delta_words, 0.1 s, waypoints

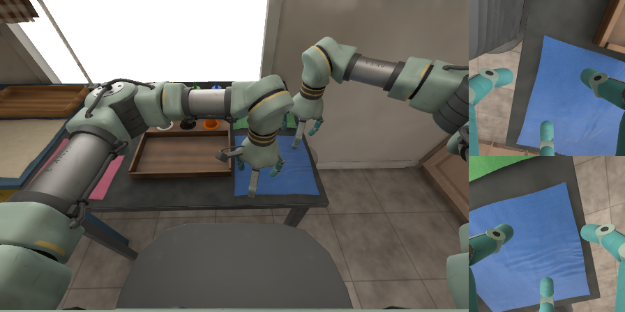R 203 440 458, 0 100 0, 67 0 -74, 85, tips 0 -50 147, 44 26 146, -44 25 146. L 57 442 292, 0 100 -2, -73 1 69, 85, tips 0 51 146, 44 -25 146, -44 -25 147. Base. Head 0 50. Camera 510, 0 77 64, 100 0 0

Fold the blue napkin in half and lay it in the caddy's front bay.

R left 3 away 10 ccw 6 open 1t500499500i499500500m500500500 L right 6 near 4 ccw 1 open 1t500500500i500500500m500500500 B501500500 E497499
